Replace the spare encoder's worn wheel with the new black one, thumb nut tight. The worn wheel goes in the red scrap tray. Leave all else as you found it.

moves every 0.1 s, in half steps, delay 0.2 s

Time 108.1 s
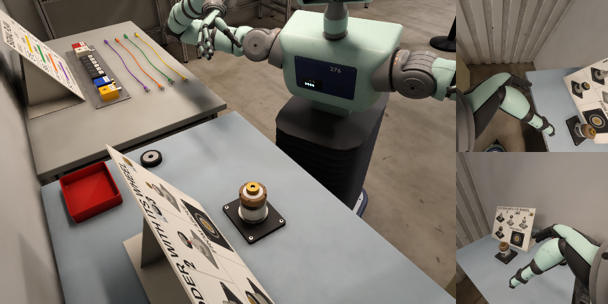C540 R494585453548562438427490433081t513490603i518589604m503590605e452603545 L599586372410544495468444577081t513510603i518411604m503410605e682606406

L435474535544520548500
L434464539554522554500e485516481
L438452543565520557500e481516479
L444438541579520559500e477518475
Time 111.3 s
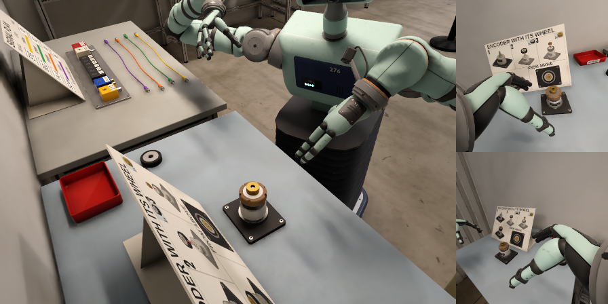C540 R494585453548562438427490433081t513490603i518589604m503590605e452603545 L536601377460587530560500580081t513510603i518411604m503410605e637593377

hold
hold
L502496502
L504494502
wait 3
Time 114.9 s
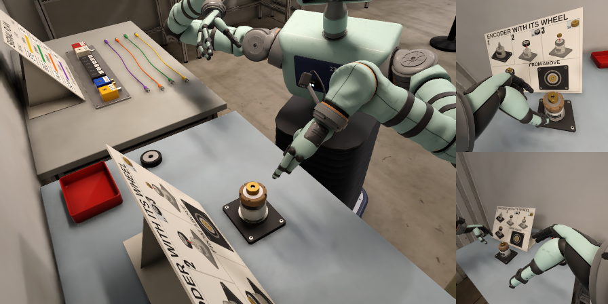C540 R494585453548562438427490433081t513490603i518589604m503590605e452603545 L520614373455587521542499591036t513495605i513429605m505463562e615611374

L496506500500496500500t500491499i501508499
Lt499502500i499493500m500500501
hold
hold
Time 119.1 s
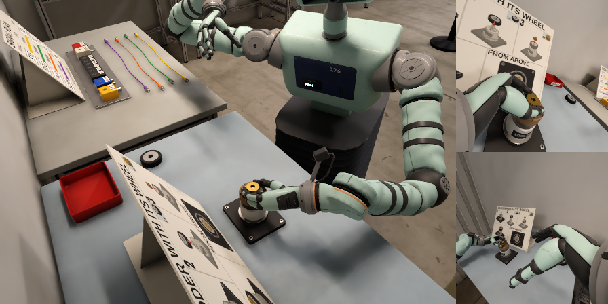C540 R494585453548562438427490433081t513490603i518589604m503590605e452603545 L505628374445534576581500559010t513477605i513446605m505463561e608646384

L504496504500462500500i510542464m500500498e524520509
L508494504500462502500i510539467m500500499
L510494502500460502500t505456469i509537469m500501500
L510494504500460500500
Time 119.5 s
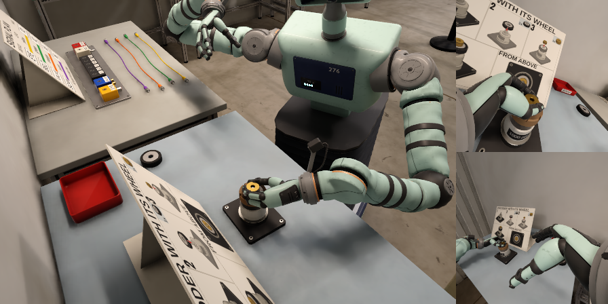C540 R494585454548562438427490433081t513490603i518589604m503590605e452603545 L504629375429535561565500576004t515473603i514455603m505459556e612649385

L508494504500460500500
L508494504500460502500
L508494504500460502500
L508494504502460502500
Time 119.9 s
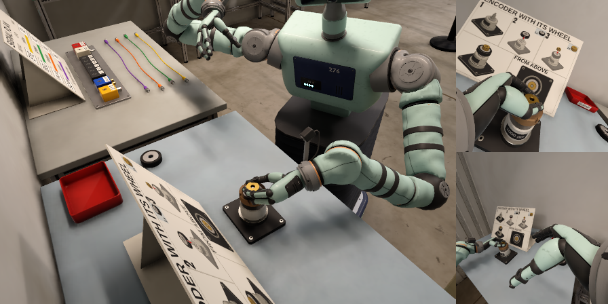C540 R494585454548562438427490433081t513490603i518589604m503590605e452603545 L504629374414535538541501591005t515473603i514454603m505458556e613654388

L508494504502460502500
L508494504500460500500
L508494504500460500500
L510492504500462502500
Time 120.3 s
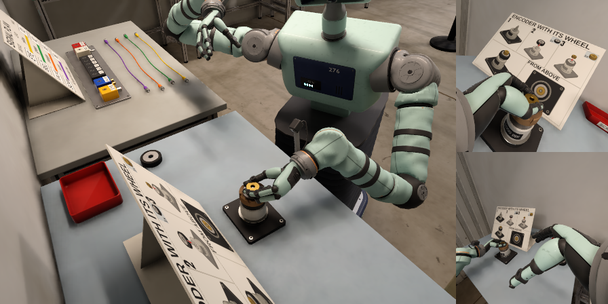C540 R494585454548562438427490433081t513490603i518589604m503590605e452602545 L503629373407534512513500599004t515473603i514454603m505459555e606661396

L510492504500476502500
hold
hold
hold
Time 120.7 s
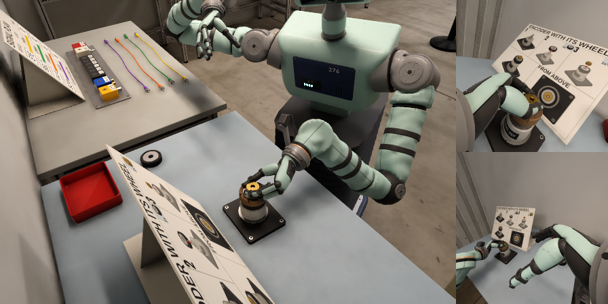C540 R494585453548562438427490433081t513490603i518589604m503590605e452602545 L503629373406534492491501600004t515473603i514454603m505459555e597665403

Lt502464479i506532478m500501500
L512492503t500486495i502512495
L514492503t500501500i500499500m500500501
L516490503502502500500t500501500
L516490501502514494500t500501500i499500500
L514490499499530486500t500501500i500501499
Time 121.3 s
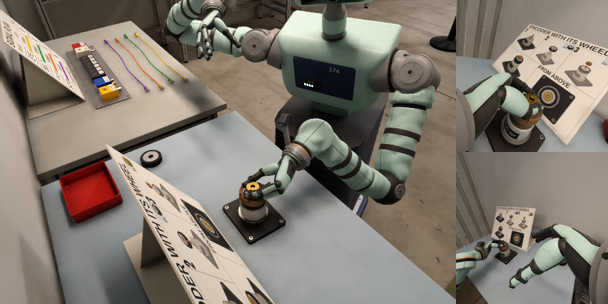C540 R494585453548562438427490433081t513490603i518589604m503590605e452602545 L504629373406534492491501600007t515474604i515451604m505458555e597666403

L510490496497550476500t500505500i500498499m500501501
L508488494495568468500t498511500i499490499m500503503
L506486494489580466500t497513500i498487499m500504505
L504484494483584467500t497508501i498488500
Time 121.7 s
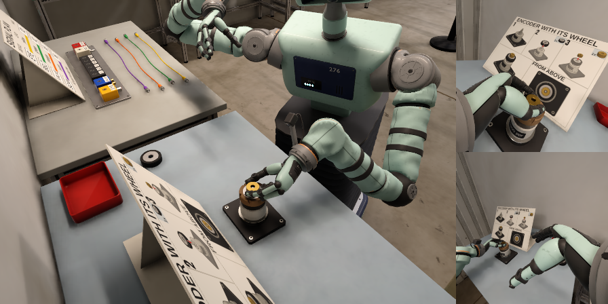C540 R494585454548562438427490433081t513490603i518589604m503590605e452602545 L505628373411544512514501599013t516478604i514446605m505459556e602660396

L502484494479586469500t499502500i500496500m500502503
L498484494475586473500i500500501e457420474
L496486496469586479500e435426489
L496488500465586484500t500499500m500500501e428426497
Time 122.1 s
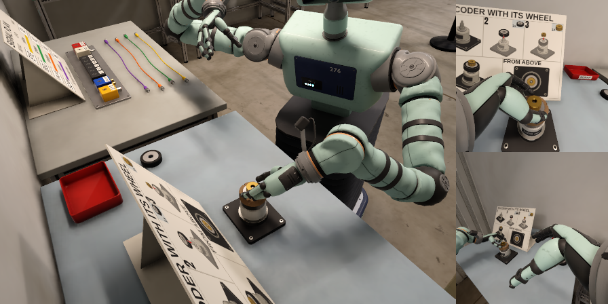C540 R494585454548562438427490433081t513490603i518589604m503590605e452603545 L506627374447568551569500572028t513489604i512433605m505463561e605641382

L498490502462584490500e424428507
L498492504460582496500
L498494506460582502500
L500496506462584508500
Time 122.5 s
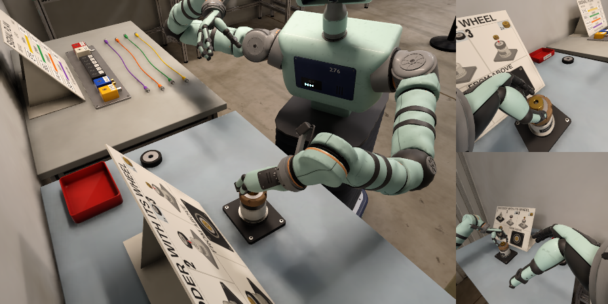C540 R494585453548562438427490433081t513490603i518589604m503590605e452603545 L506626373492586550599501514026t513487604i513434605m505463562e590625381

L502498506463584514500
L502498508465582518500
L504498508471576521500
L506498506477566521500
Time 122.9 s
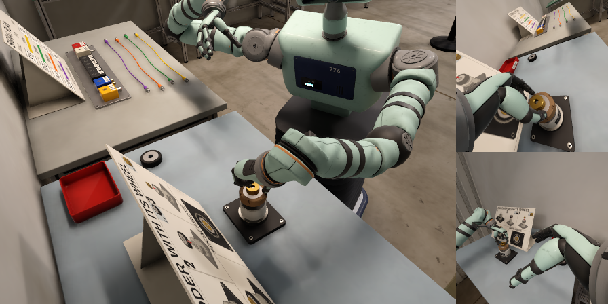C540 R494585454548562438427490433081t513490603i518589604m503590605e452603545 L506627373510597521587502451026t513487604i513434605m505463562e577613386

L506498504487540515500
L506498502494518506500
L506498502498506502500
hold
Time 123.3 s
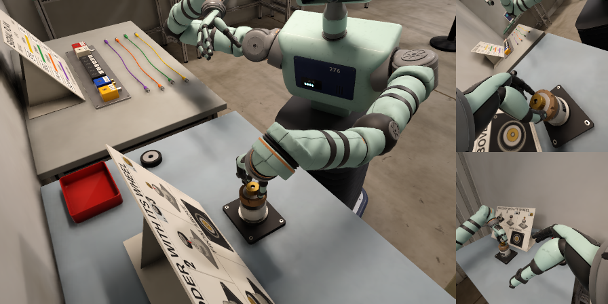C540 R494585454548562438427490433081t513490603i518589604m503590605e452603545 L506627373501600501555501417026t513487604i513434605m505463562e572609390

hold
hold
hold
L506496504
L508496504
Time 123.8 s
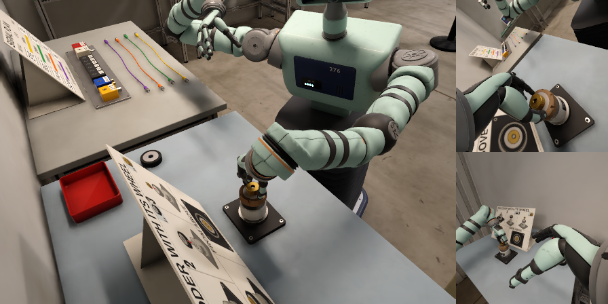C540 R494585454548562438427490433081t513490603i518589604m503590605e452603545 L506627373500600501553500415026t513487604i513434605m505463562e572609390

hold
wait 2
Lt500495500i500506500
L506498502t500490500i500511500
Lt500495500i501505500m500500499
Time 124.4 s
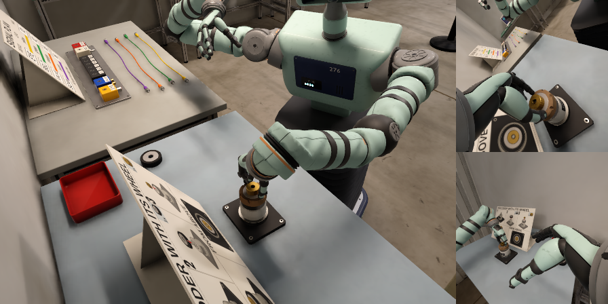C540 R494585454548562438427490433081t513490603i518589604m503590605e452603545 L506627373500600501553500415026t513487604i513434605m505463562e572609390

Lt499500500i500502500m501500500
Lt500497500i500501499m501500500
Lt500497500m500500501
Lt500496500i500501500
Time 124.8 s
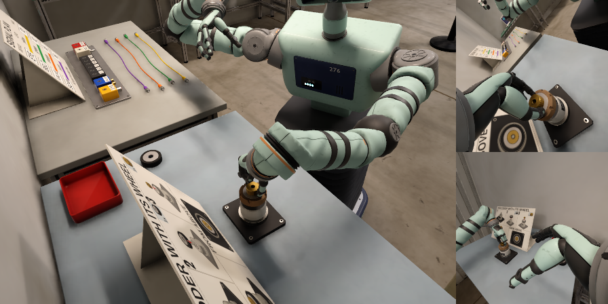C540 R494585454548562438427490433081t513490603i518589604m503590605e452603545 L507627373500600501553500415017t513481604i513440606m505463562e572609389

Lt500497499i500505499m499500500
Lt501490497i502512497m500500497
Lt501484495i502519494
L504496502500478500500t501484495m500500497
L506496502500438500500t501483495i502518495m500500497
L506496502500412500500e555572474
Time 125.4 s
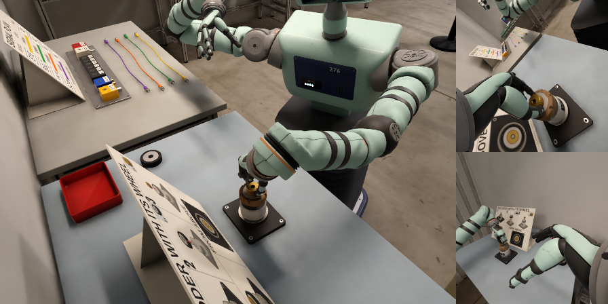C540 R494585454548562438427490433081t513490603i518589604m503590605e452603545 L507628373500600501553500415012t513478604i513442605m505463560e572609389

L506496500500404502500m500500497
L504496500500402502500
L504496500500402502500e536526488
L504496500500402502500t502485495i503519494m500500498
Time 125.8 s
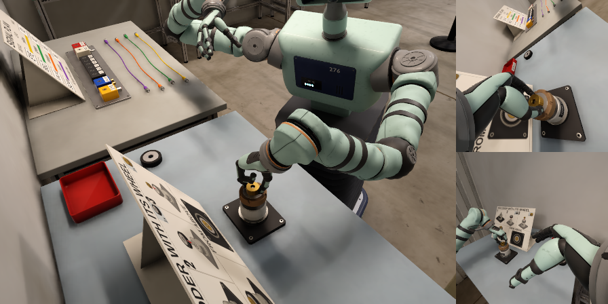C540 R494585454548562438427490433081t513490603i518589604m503590605e452603545 L507627373501600500591500459012t512477604i512442605m505463557e584622384

L504496500500404500500
L504496500500404500500e498482496
L506496500500402500500m500499498
L506496500500402500500
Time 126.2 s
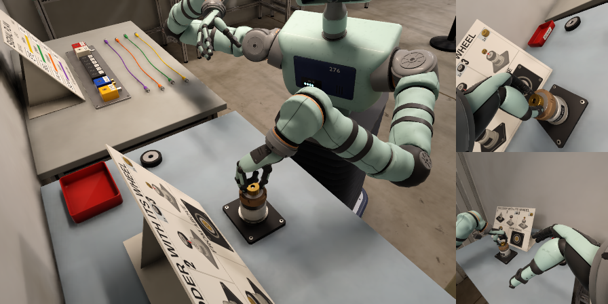C540 R494585454548562438427490433081t513490603i518589604m503590605e452603545 L507627374500600500595500531011t513477604i513442605m505463555e590624381

L506496500500402500500
L506496502498402500500
L504496502498404500500e461398520
L504496502500404498500e458364536
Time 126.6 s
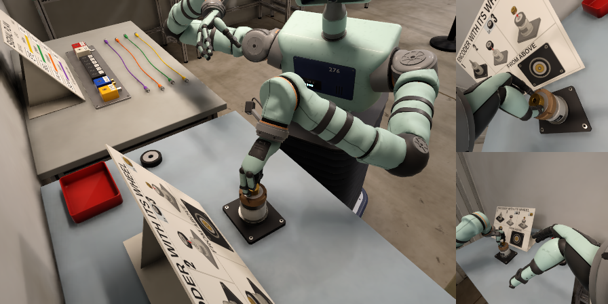C540 R494585454548562438427490433081t513490603i518589604m503590605e452602545 L506627374500600501549499587012t514477604i513442605m505462553e585615382

L506496502500402498500e447364560
L506494500498422500500e453404562
L506492500498462502500
hold
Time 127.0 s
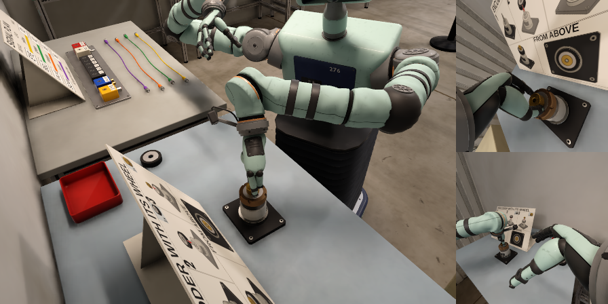C540 R494585454548562438427490433081t513490603i518589604m503590605e452602545 L506628374501600500477500597012t514477604i513442605m505462553e576588390

L508494500
hold
L506494502500502500500t499491498i501508498
L506496502500504500500t500499500i500499500
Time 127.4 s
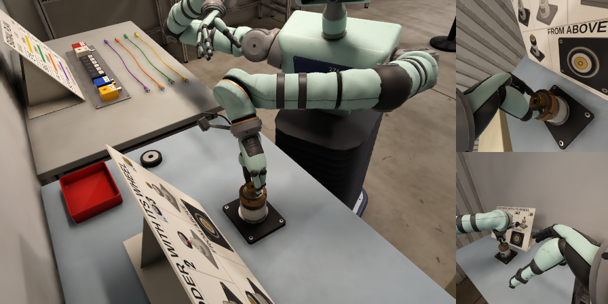C540 R494585453548562438427490433081t513490603i518589604m503590605e452602545 L506627373500600499461500592013t514478604i513444605m505462553e573583394

L506496502500526500500t500501500i500499500e515500487
L506496502502564500500i500498500
L504496500502588500500t499502500i500498500
L502496500500596502500t499503500i500498500e562572445
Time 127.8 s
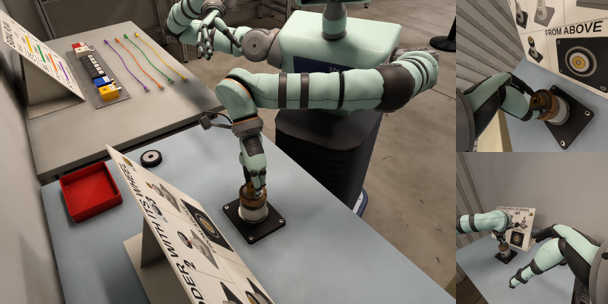C540 R494585454548562438427490433081t513490603i518589604m503590605e452602545 L507627373500600499470501595015t515480604i513441605m505462553e575582392

L502498500500596502500i500498500
L504498500500594500500t500502500
L504498502500594500500t500502500m500501503
L502498502502596502500t499502500i500499500m500501506
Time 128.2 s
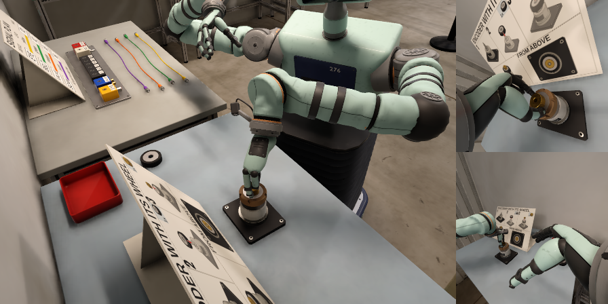C540 R494585454548562438427490433081t513490603i518589604m503590605e452603545 L507627373500600500539500592019t514482604i513439605m505462553e589595381

L502498500502596502500
L504498498500596500500m500500504
L502498500500596500500m500500503
L502498502502596500500e470532509
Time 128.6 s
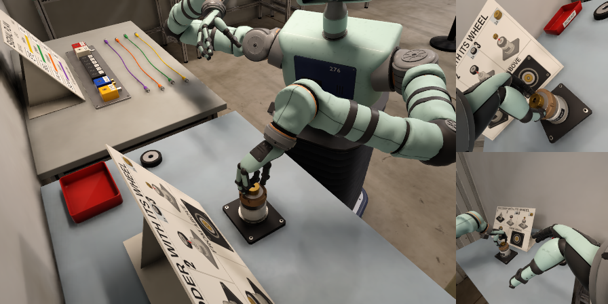C540 R494585454548562438427490433081t513490603i518589604m503590605e452603545 L507627373500600500591500542021t513484604i513437605m505463558e598607377

L502498502502596500500m500500502
L502498500500596500500
L502496502500596502500m500500501
L502496502500596500500m500500501
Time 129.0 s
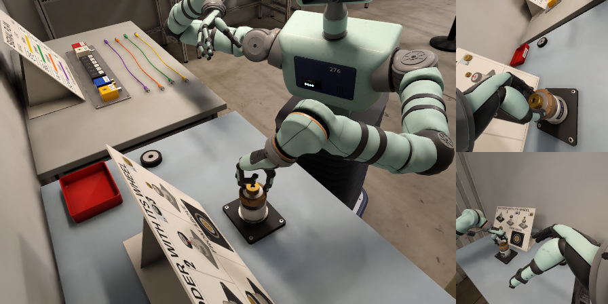C540 R494585454548562438427490433081t513490603i518589604m503590605e452603545 L507627373501600501595500470021t513484604i513437605m505463561e593612378

L502496502498572500500
L502496504498534500500
hold
L506498502
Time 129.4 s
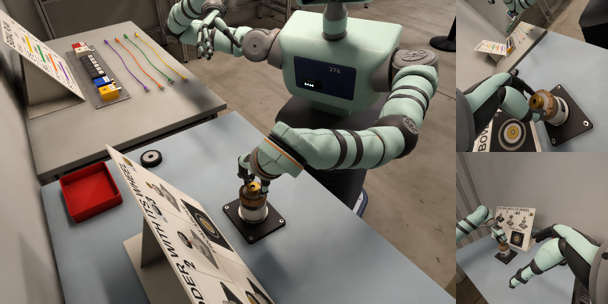C540 R494585454548562438427490433081t513490603i518589604m503590605e452603545 L507627373499600501556501417021t513484604i513437605m505463562e578606386

hold
hold
hold
hold
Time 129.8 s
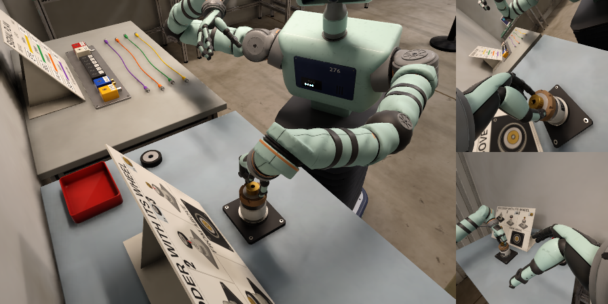C540 R494585454548562438427490433081t513490603i518589604m503590605e452603545 L507627373500600501553501415021t513484604i513437605m505463562e576605386

L502496502
hold
hold
hold
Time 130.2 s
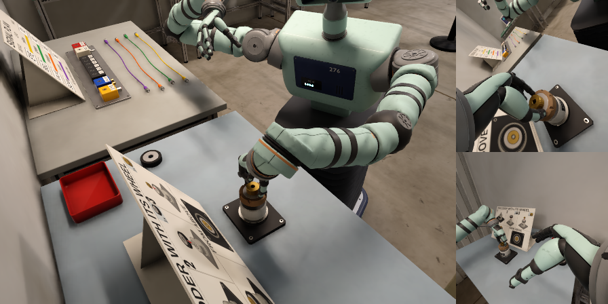C540 R494585454548562438427490433081t513490603i518589604m503590605e452603545 L506627373500600500553500415021t513484604i513437605m505463562e576605387

Lt500496500i500504500
hold
Li500504500
Lt499497500i499504500
Lt499497500
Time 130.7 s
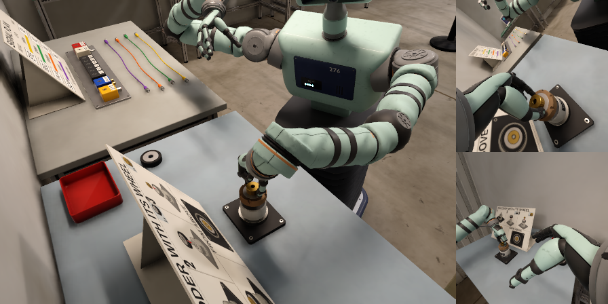C540 R494585454548562438427490433081t513490603i518589604m503590605e452603545 L506627373500600500553500415016t513481604i513441605m505463562e576605387

Li500499500
Lt500498500i501504499
Lt501493499i502509498m500500498
Lt501489498i502513497m500500497
Lt501490497i501512497
L504498502500478500500t501488497i501513497m500500497
L504498500500438500500
L506496500500412500500m500500497
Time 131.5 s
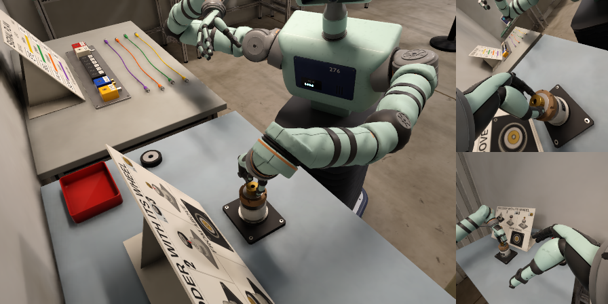C540 R494585454548562438427490433081t513490603i518589604m503590605e452603545 L506627373500600500553500415013t513479604i513443605m505463560e576605387

L506496500500404502500
L504498500500402502500
L504498500500402502500t502489497m500500498
L504498500500402502500e530486491
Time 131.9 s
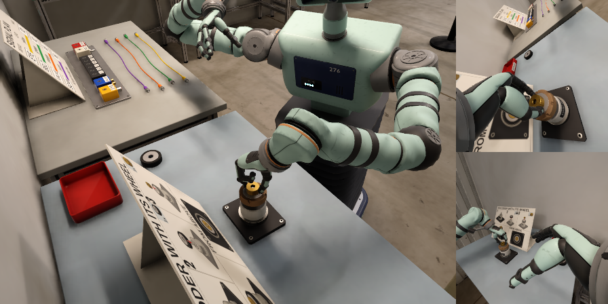C540 R494585454548562438427490433081t513490603i518589604m503590605e452603545 L506627373501600500591499459013t512478604i513443606m505463557e591611379

L504496500500404502500
L504498500500404500500m500499498
L504498500500402500500
L504496502500402500500
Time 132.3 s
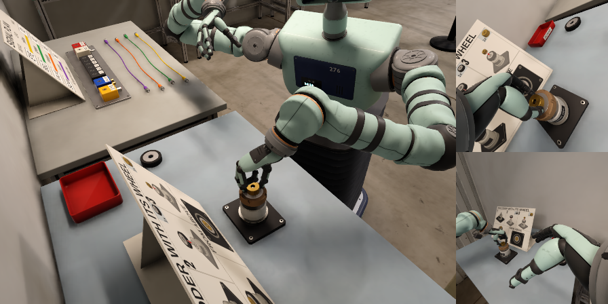C540 R494585454548562438427490433081t513490603i518589604m503590605e452603545 L506627374500600500595500531012t513478604i513443606m505463555e598607376

L504496502500402500500
L506498500498402500500
L506498502498402498500
L504496502498402498500
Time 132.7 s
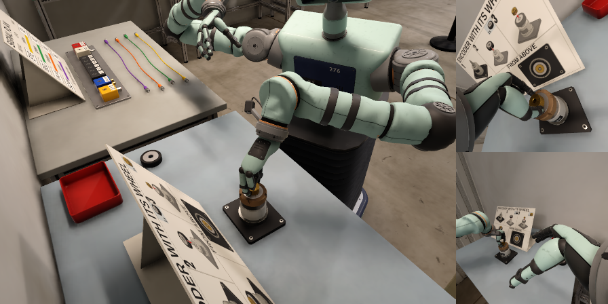C540 R494585454548562438427490433081t513490603i518589604m503590605e452603545 L506627373500600501549499587013t513478604i513442606m505462553e591595380

L504496502498402498500
L504496500498426500500
L504494500498464500500
hold
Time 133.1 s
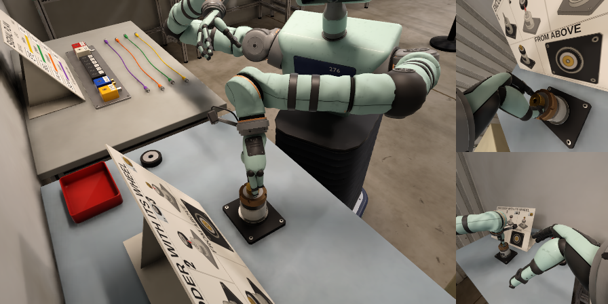C540 R494585454548562438427490433081t513490603i518589604m503590605e452602545 L506627373500600500476500597013t514478604i513443606m505462553e576583391

hold
hold
L504496502500504500500t500494499i501506499
L504496502500512500500t500499500i500499500
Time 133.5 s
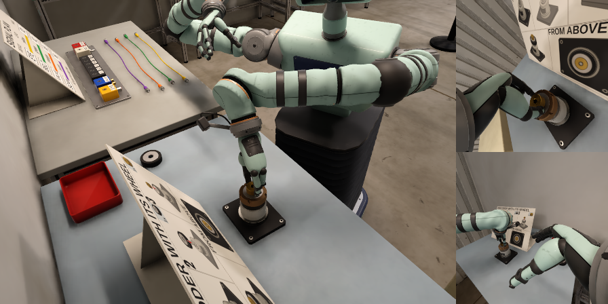C540 R494585454548562438427490433081t513490603i518589604m503590605e452602545 L506627373500600500461500592013t514479604i513443606m505462553e573581395

L504498502500544500500t500501500
L504498502502578500500t500501500i500499500
L504498500502594502500t499503500i500499500
L504498500500596502500i500498500
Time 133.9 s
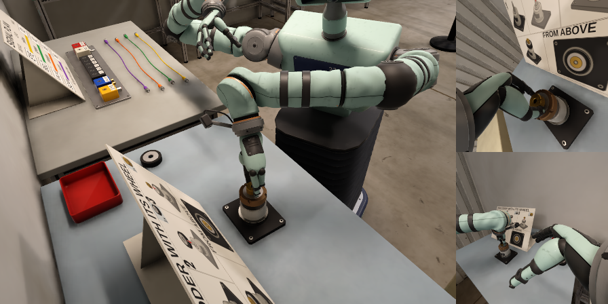C540 R494585454548562438427490433081t513490603i518589604m503590605e452602545 L506627373500600500477501597015t514479604i513441606m505462553e576582391

L504496502500596500500t499504500i500495499m500501503
L502496502500596500500i500497499m500501506
L502498500500596502500m500501506
L504498500502594502500m500500505
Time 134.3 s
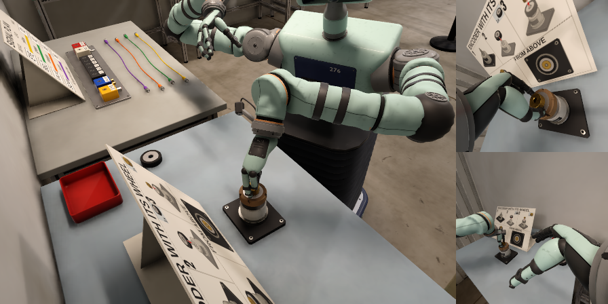C540 R494585454548562438427490433081t513490603i518589604m503590605e452603545 L507627374501600500548500588019t513482604i513438606m505463554e591594380

L504498500502594500500m500500504
L502498500502596500500
L502500500502596500500
L502500500502596502500
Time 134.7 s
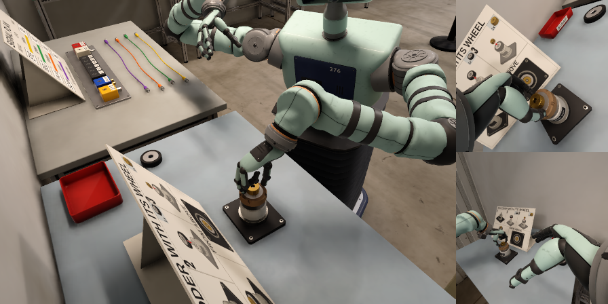C540 R494585454548562438427490433081t513490603i518589604m503590605e452603545 L507627373501600499594500534021t513484604i513437605m505464561e599606376

L502498502500596502500
L502498502500596500500
L500496502500596500500
L502496502498588500500
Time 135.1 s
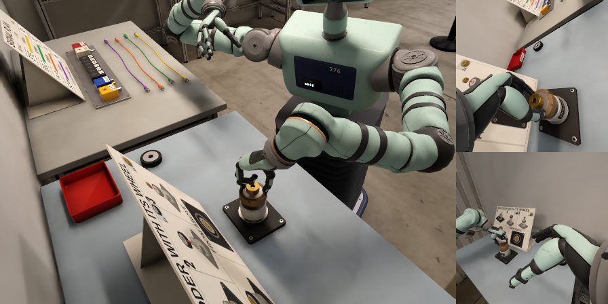C540 R494585454548562438427490433081t513490603i518589604m503590605e452603545 L507627373500600500592500461021t513484604i513437605m505464562e593611378

L502496504498554500500
L504496504498518500500
hold
L506498500
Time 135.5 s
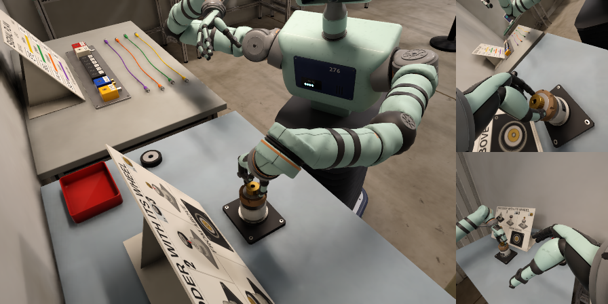C540 R494585454548562438427490433081t513490603i518589604m503590605e452603545 L506627373499600501554501416021t513484604i513437605m505464562e577604386

hold
Lt500498500i500502500
Lt500496500i500504500
Lt500496500
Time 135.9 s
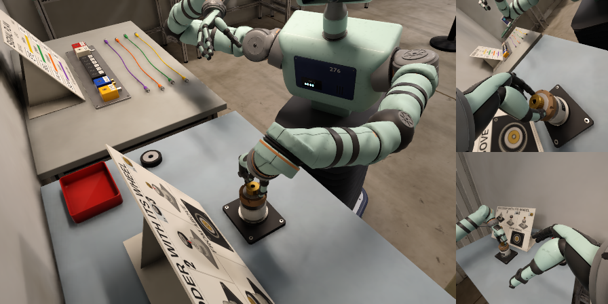C540 R494585454548562438427490433081t513490603i518589604m503590605e452603545 L507627373499600501553501415021t513484604i513437605m505464562e577604386

Lt500496500i500504500
Lt500496500i500504500
hold
Lt500499500i500502500
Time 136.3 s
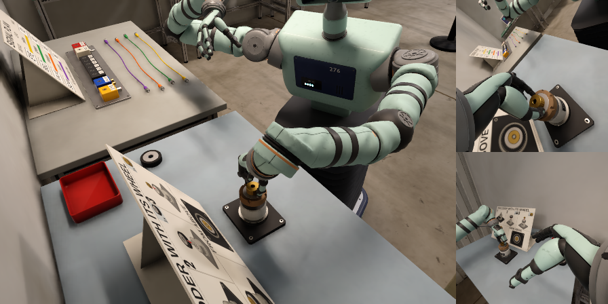C540 R494585454548562438427490433081t513490603i518589604m503590605e452603545 L506627373500600500553500415016t513480604i513441605m505464562e577604386

Lt500494499i501506499m500500499
Lt500489497i501510497m500500497
Li501511497
L504498502500494500500t500488497i501512497m500500497
L504496502500460498500m500500497
L504496500500422500500t501488497
L504496500500406502500m500500497
